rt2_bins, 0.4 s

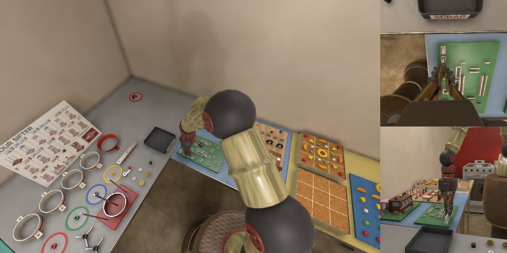R 471 309 59, -1 0 -100, 97 -23 -1, 6. Base. Camera 49 211 934, 57 12 -81, 21 -98 0

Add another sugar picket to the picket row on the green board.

0 128 128 123 128 128 128 241 128 128 128
